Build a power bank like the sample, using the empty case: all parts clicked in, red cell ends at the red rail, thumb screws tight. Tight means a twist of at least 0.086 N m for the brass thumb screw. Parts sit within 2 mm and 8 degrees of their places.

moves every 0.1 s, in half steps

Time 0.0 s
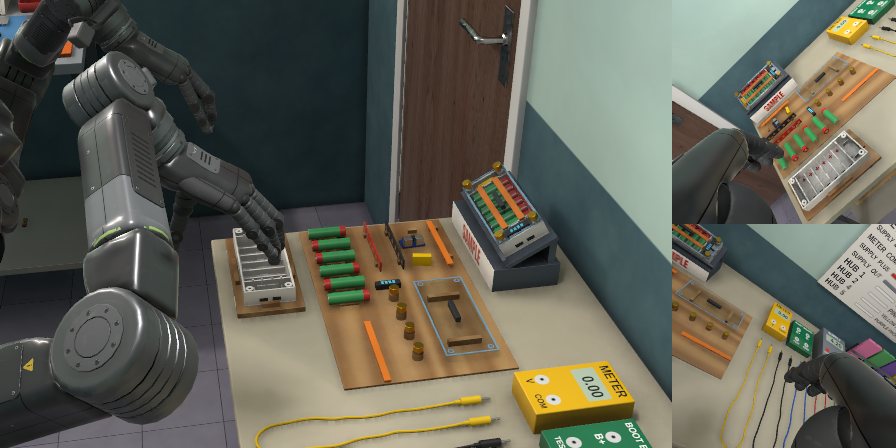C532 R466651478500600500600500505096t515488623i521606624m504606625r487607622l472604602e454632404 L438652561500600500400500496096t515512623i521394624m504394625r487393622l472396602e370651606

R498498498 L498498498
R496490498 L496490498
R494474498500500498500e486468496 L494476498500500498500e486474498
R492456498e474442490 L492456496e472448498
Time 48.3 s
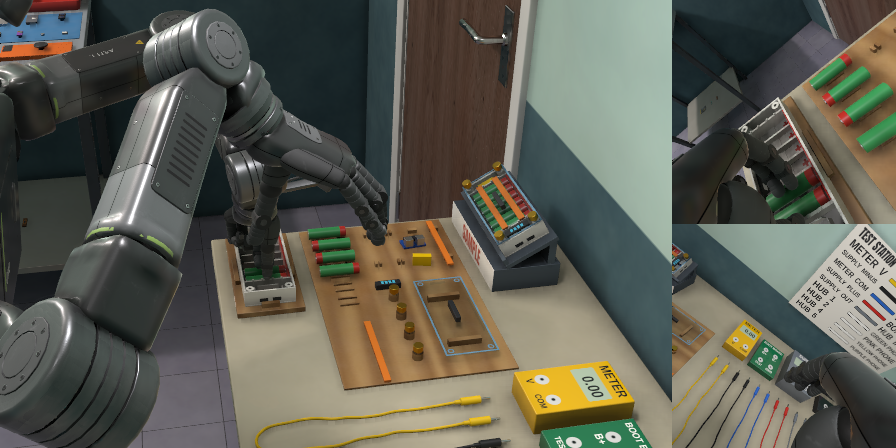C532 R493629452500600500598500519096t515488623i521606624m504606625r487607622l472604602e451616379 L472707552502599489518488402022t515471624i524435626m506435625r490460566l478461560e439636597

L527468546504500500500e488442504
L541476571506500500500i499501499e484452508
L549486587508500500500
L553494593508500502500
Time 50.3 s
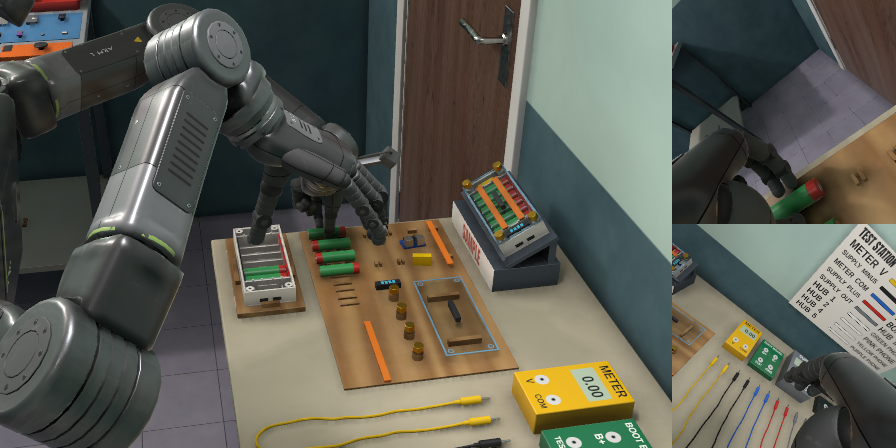C532 R494629452500600500598500519096t515488623i521606624m504606625r487607622l472604602e451616379 L495714590501600500518500402022t515471624i523435625m506435625r490460566l478461560e436635600

hold
hold
hold
Lt500497500i500503500m500503500
Lt501490497i500503499m500504498r500499499l501500499
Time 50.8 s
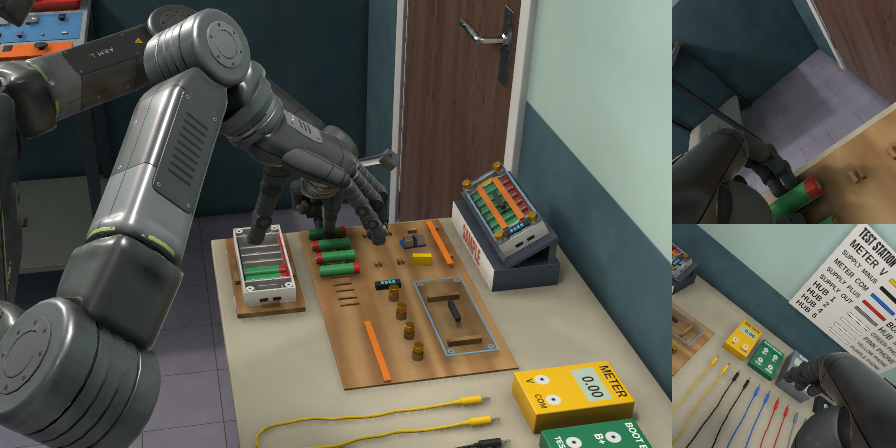C532 R493629452500600500598500519096t515488623i521606624m504606625r487607622l472604602e451616379 L495715590501600500518500402021t515471624i523435625m506435625r490460566l478461560e436636600

Lt500498500i500500501m500501500r500499500l501500500
Lt500497499i500501500m500501500
Lt501485495i499507498m499508497r500500498l500500499
Lt503471488i498514495m499514494r500500497l500500497
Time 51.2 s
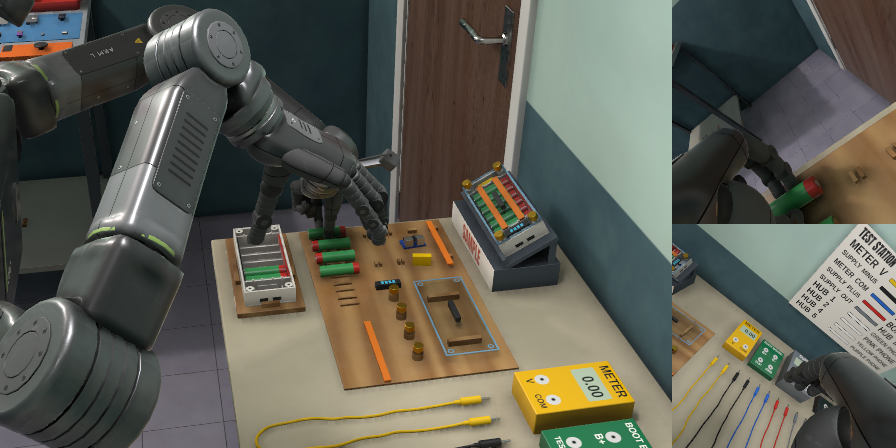C532 R493629452500600500598500519096t515488623i521606624m504606625r487607622l472604602e451616379 L495715590501600500518500402015t515467623i523437625m506437625r490459566l479461559e436636600

Lt503470487i498515495m499515494r500500497
Lt503472488i498514495r500500497l501500497
L498496502t503475489i499513495m500513494r500500497
L498494502t502479492i499510497m500510496r500500497l500499498
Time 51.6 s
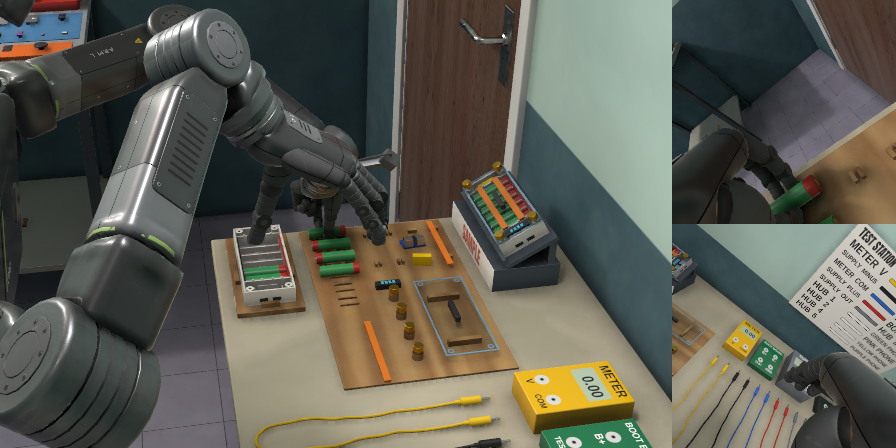C532 R493629452500600500598500519096t515488623i521606624m504606625r487607622l472604602e451616379 L495714590501600500518500402012t516465623i523438625m506438625r490460561l479461555e436636600

L498480500t501483494i499508498m500508497r500500497l500500498
L494456496t500487495i499506498m499506497l500500498
L478440480496500498500t500491497i499504499m499505498r500499497l500499498
L455438453488500498500t500494498i499503499m500503498l500499498
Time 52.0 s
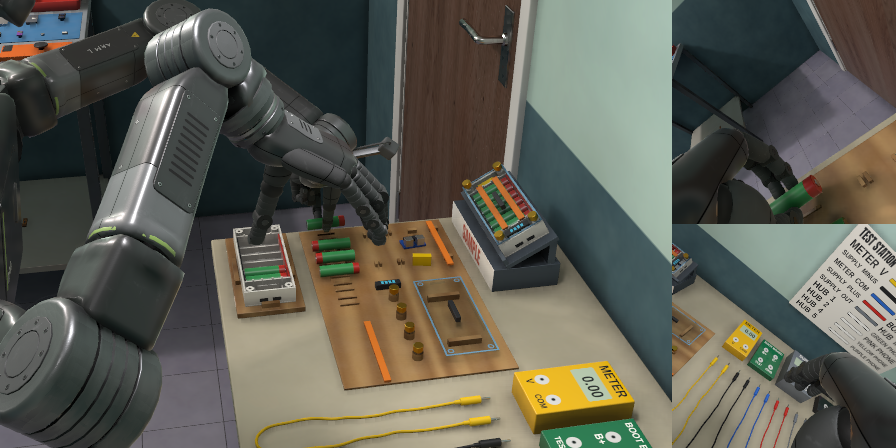C532 R494629452500600500598500519096t515488623i521606624m504606625r487607622l472604602e451616379 L494708589501600499518499402014t516466623i523438625m506438625r490460558l479460553e435633602

L435456431482500496500t500492498m500504499e468474526
L423474419478500496500t500489497i500505499m500505498r499499499l500499499e468482526
L421492417476500496500t501486495i500506498m500507497
L419502415476500498500r499498499
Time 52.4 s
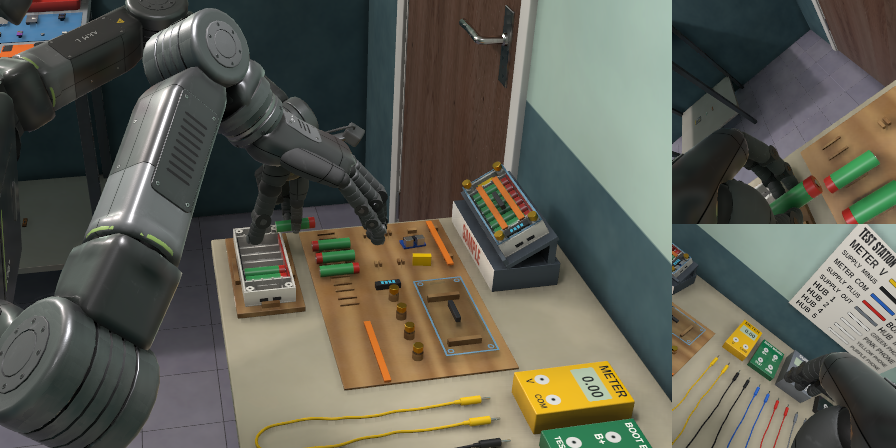C532 R493629452500600500598500519096t515488623i521606624m504606625r487607622l472604602e451616379 L481702574504599486518486403014t515466624i524437625m506438625r490458556l478458551e428629607

L431510427478500498500t501487496i499507498
L449518447484500498500
L470520470490500500500t501486495m499508497
L486512486
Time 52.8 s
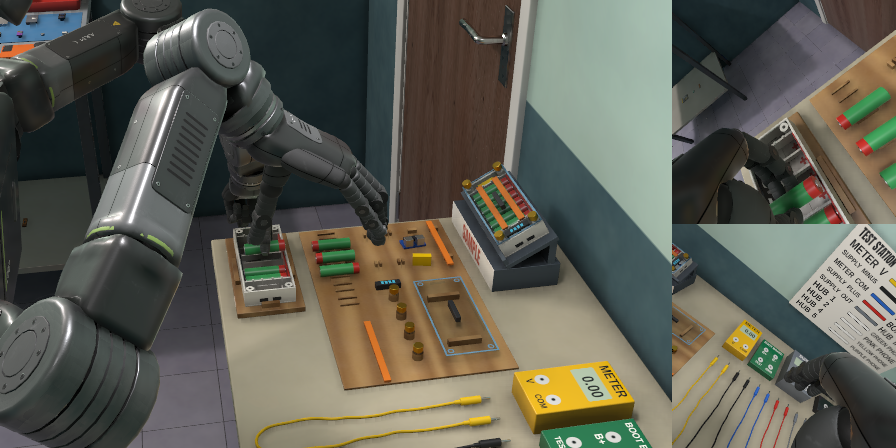C532 R493629452500600500598500519096t515488623i521606624m504606625r487607622l472604602e451616379 L471705563506597476518475405013t515466624i524438625m507438624r490457556l478458551e426632609

hold
Lt501487496i499506498m500507498
hold
Lt500488497m500506498
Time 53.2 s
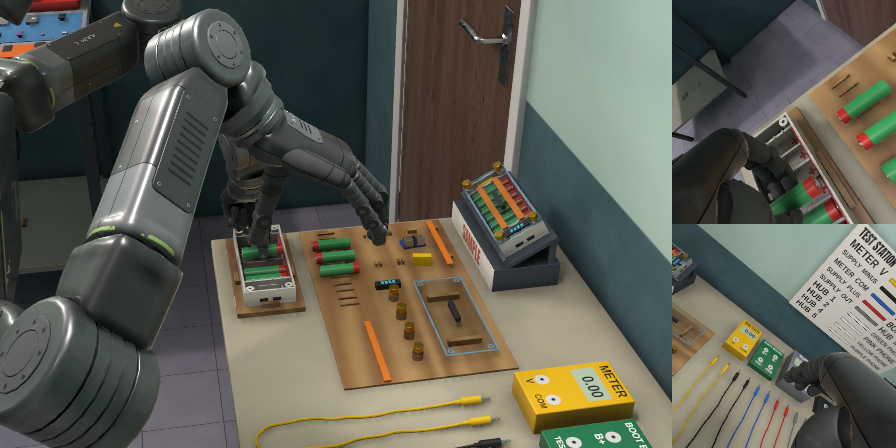C532 R494629452500600500598500519096t515488623i521606624m504606625r487607622l472604602e451616379 L470705562505597475518474405013t515466624i524438625m507438625r490457556l478458551e426632609

L498504500502502502500t500489497i499505499
L500508500506504502500i499504499
L500512500t500491497i500503499m499505498
L500510500504502500500t500494498i500502499m499503498
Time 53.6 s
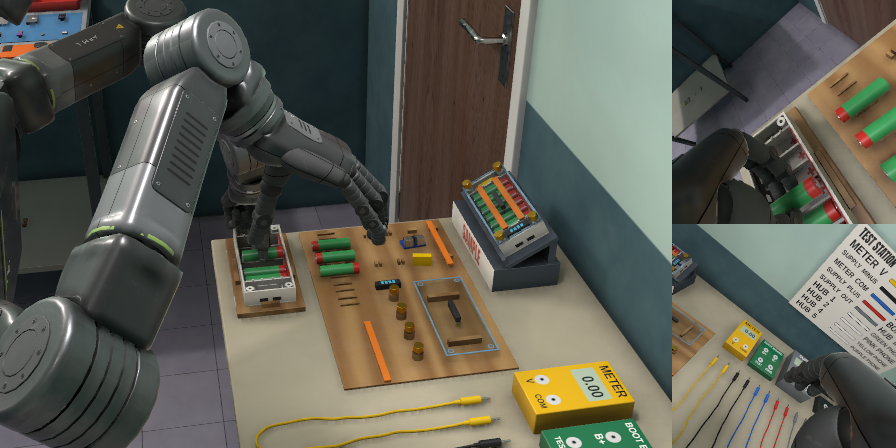C532 R493629452500600500598500519096t515488623i521606624m504606625r487607622l472604602e451616379 L470707562504597477516477404014t515467624i523438625m507438625r490457556l478458551e428633608

L498510500t500495499m500503499r500500501
L498508500l500500501
L498506500t501491497i499504499m500505498
L498504500t501490497
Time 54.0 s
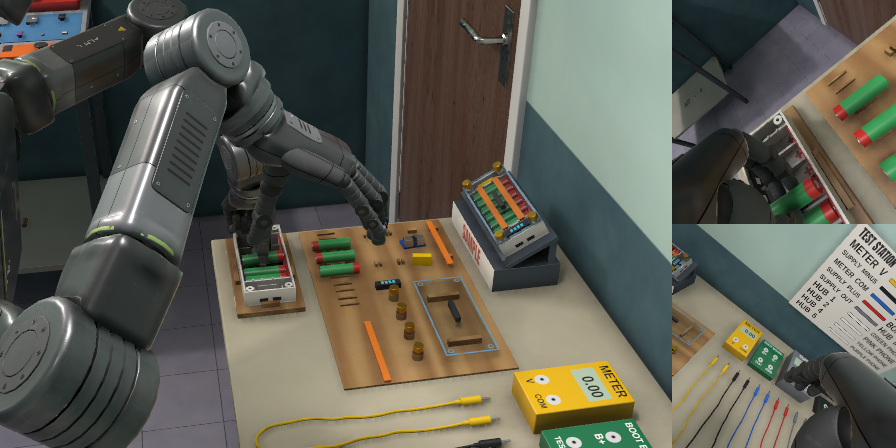C532 R493629452500600500598500519096t515488623i521606624m504606625r487607622l472604602e451616379 L470709562504597478516478404014t515467624i524438625m507438625r490457557l478458552e428634607

Lr500500499l501500499
Lt501489497i500504499m500505498
Lt501488497i500505499m500506498
hold
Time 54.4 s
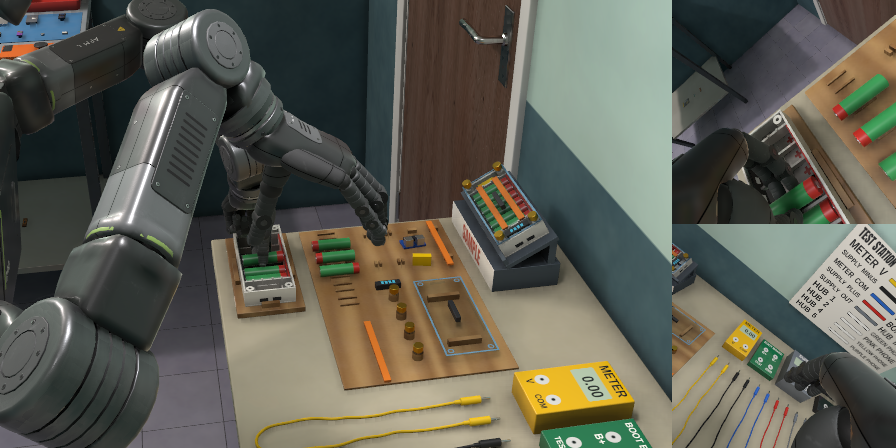C532 R493629452500600500598500519096t515488623i521606624m504606625r487607622l472604602e451616379 L470709562504597478516477404014t515467624i524438625m507438625r490457556l478458551e428634607

Lt501489497m499506498
Lt501494498i499502499m499503499
Lt500500499i500500499m500500499
Lt500501500i500499500m501499500
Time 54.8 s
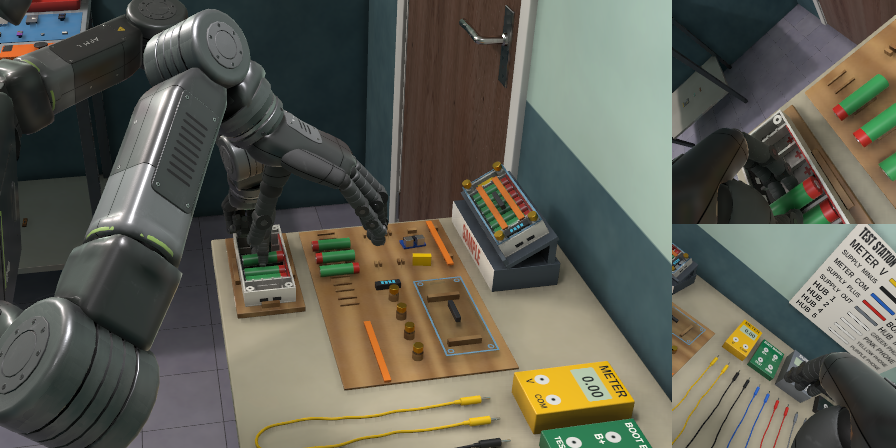C532 R493629452500600500598500519096t515488623i521606624m504606625r487607622l472604602e451616379 L470709562504597478516477404015t515467624i524437625m506437625r490457556l478458551e428634607

Lt500502500i500498500m501498500
L498498498502500500500i500498500e506492494
L500490494506500502500
L502484488512500502500t500502501
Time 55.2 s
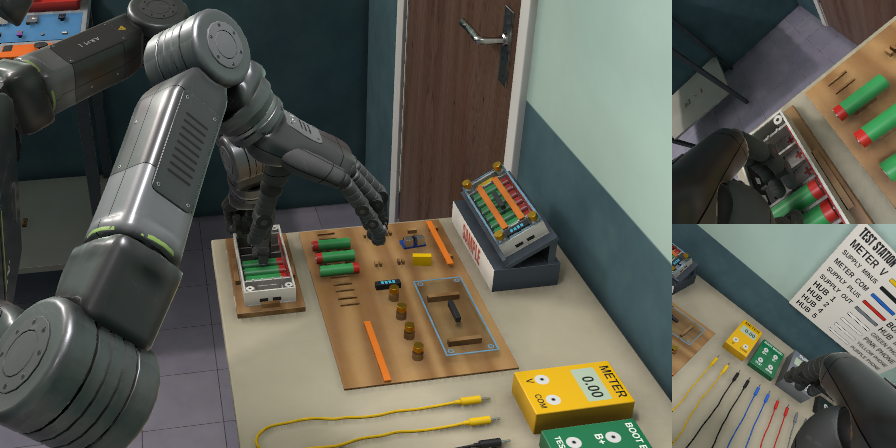C532 R493629452500600500598500519096t515488623i521606624m504606625r487607622l472604602e451616379 L470709562504598478516478404018t515468624i524435625m507436625r490457556l478458551e429633607

L504480480516500502500t500502500r500501502l500501501
L502486476514500502500t500502500m499499500r500503503l501503503
L500494480r500502506l501502505
L500502488l500501503
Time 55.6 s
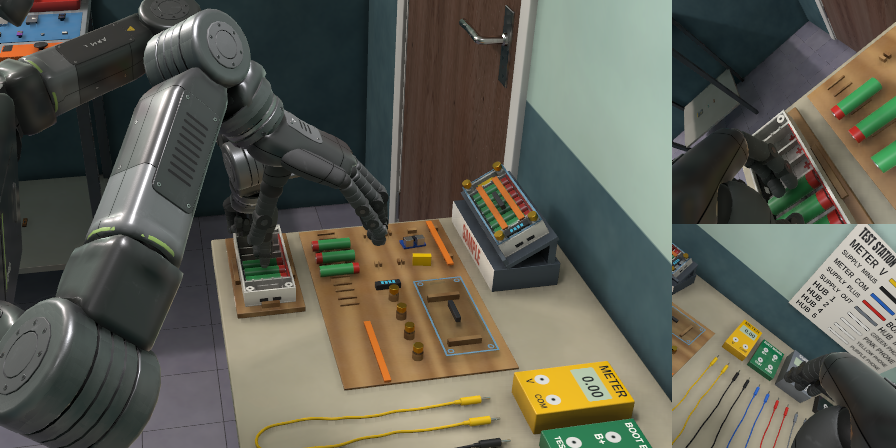C532 R494629452500600500598500519096t515488623i521606624m504606625r487607622l472604602e451616379 L471706558502599487516487402021t515471624i524435625m507435625r490460559l479461553e435631601

L500508496r500500503l500500502
L498508500r500500502l500500502
L498506502r500500502
Li500499501r500500502l500500502
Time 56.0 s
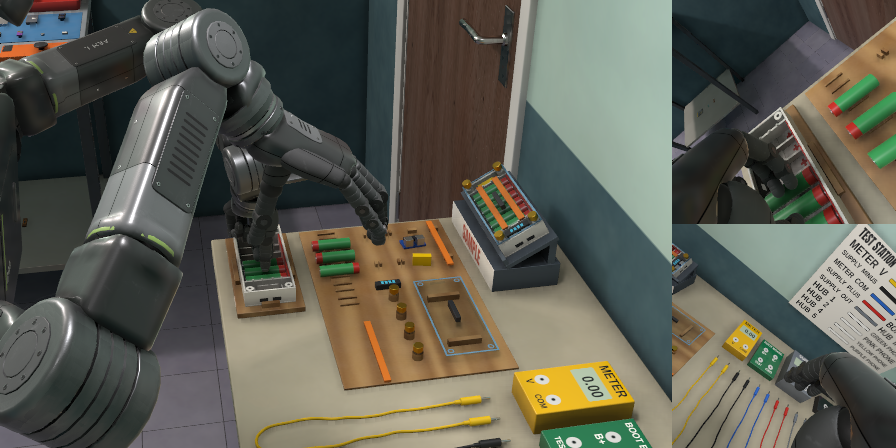C532 R493629452500600500598500519096t515488623i521606624m504606625r487607622l472604602e451616379 L471707558502599488516487402021t515471624i524436624m506435625r490460564l478461557e436632600

Lr500500502
Lr500500502l501500502
L496504500i500498501
Li500497501
L498502500500500500500
L504488506i500496501
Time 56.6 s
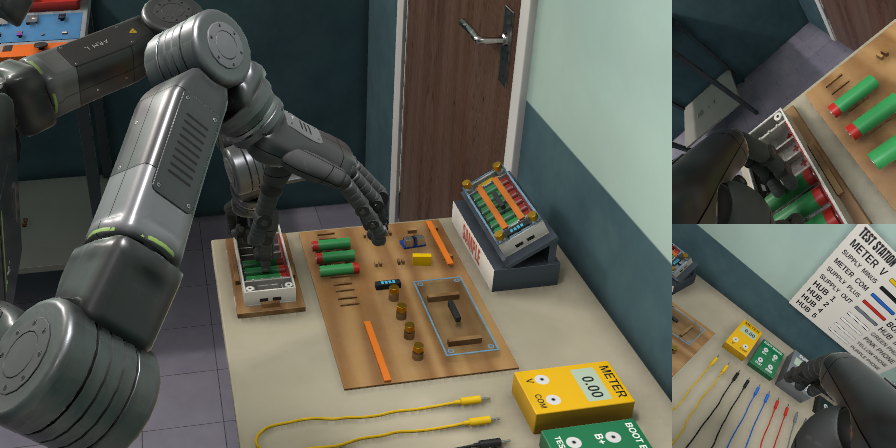C532 R494629452500600500598500519096t515488623i521606624m504606625r487607622l472604602e451616379 L472707558502599488516488402021t515471624i523436625m506435625r490460566l479461559e436632600

L514474516502500502500
L539468539504498502500
L561476557508498502500i500501500
L577488569510498500500e506492492
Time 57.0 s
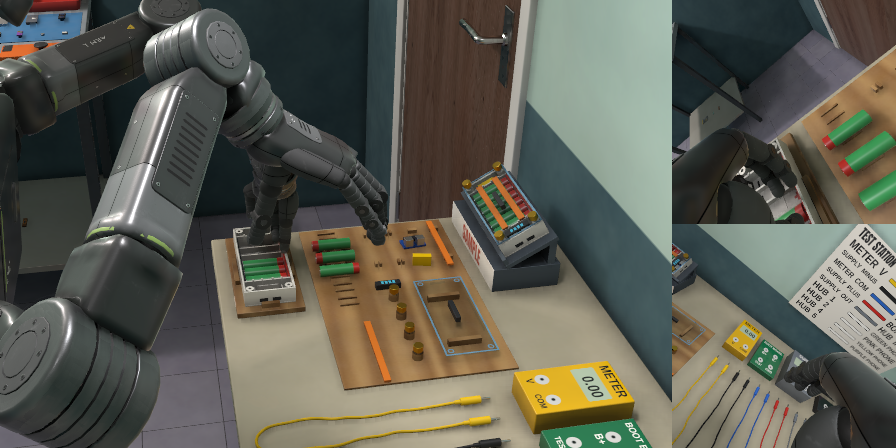C532 R493629452500600500598500519096t515488623i521606624m504606625r487607622l472604602e451616379 L479703564501600491517491402022t515471624i523433626m506435625r490460566l479461559e435630600

L579496571512498500500e514492482
L579506571512498500500
L571514565510500500500
L549530547508500500500
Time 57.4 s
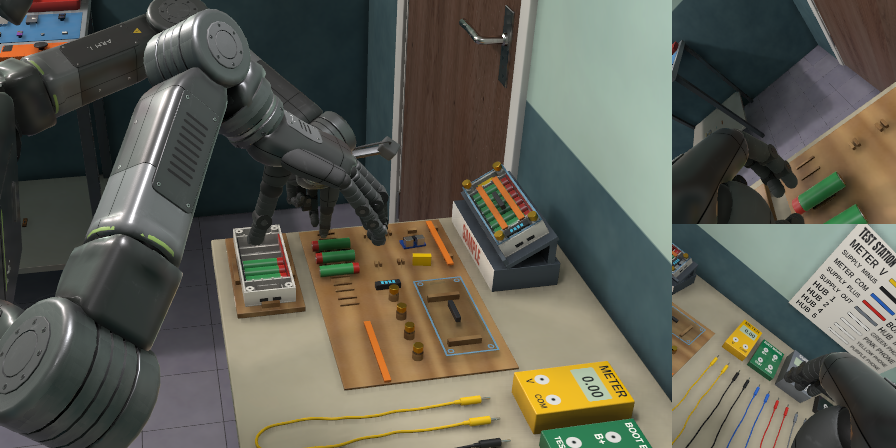C532 R493629452500600500598500519096t515488623i521606624m504606625r487607622l472604602e451616379 L494704578500600498518498402022t515471624i523434626m506435625r490460566l479461559e438630597

L526534524
L506528508
hold
L498500500
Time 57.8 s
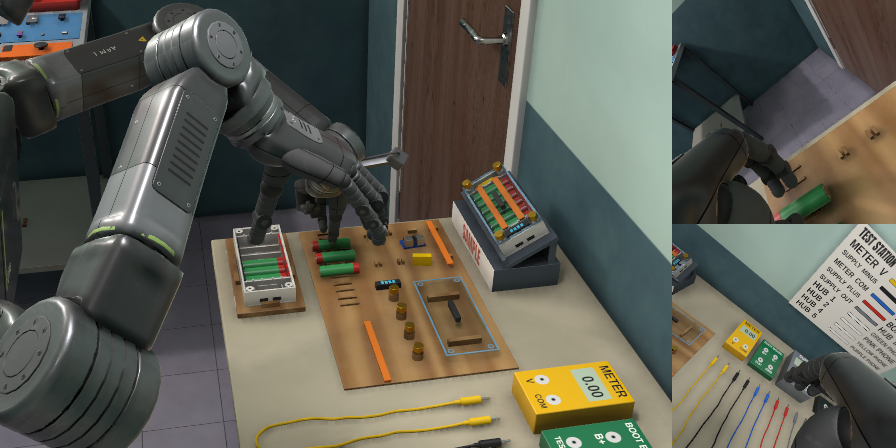C532 R493629452500600500598500519096t515488623i521606624m504606625r487607622l472604602e451616379 L497709581500600500518500402022t515471624i523434626m506435625r490460566l479461559e440634596

hold
hold
L500508500
L500520500
L498524500
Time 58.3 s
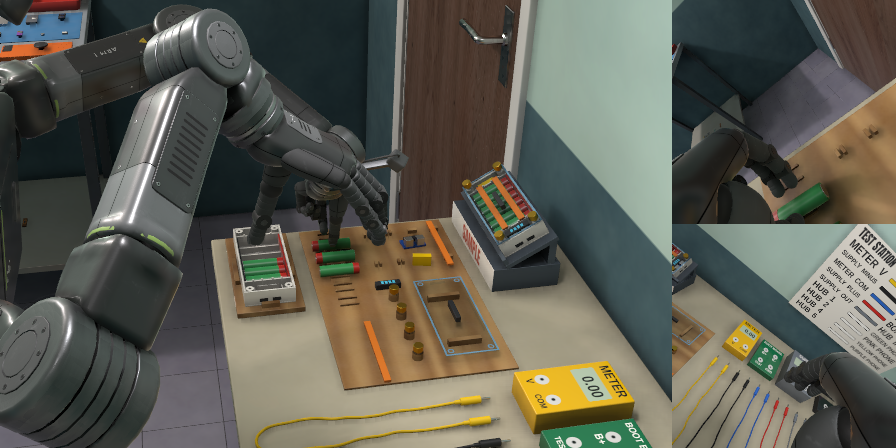C532 R493629452500600500598500519096t515488623i521606624m504606625r487607622l472604602e451616379 L498711581500600500518500402022t515471624i523434626m506435625r490460566l479461559e440635595

L498520500
L498514500
L498508500
L498502500
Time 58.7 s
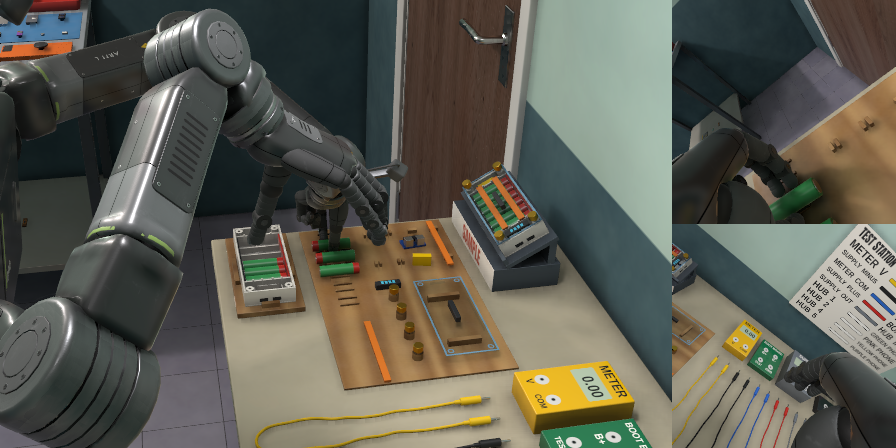C532 R494629452500600500598500519096t515488623i521606624m504606625r487607622l472604602e451616379 L498714581500600500518500402022t515471624i523434626m506435625r490460566l479461559e441637595

hold
hold
Lt500499500i500504499m500502500
Lt501497500m500501500
Lt502484495i499509497m500507497r500500498l500500498
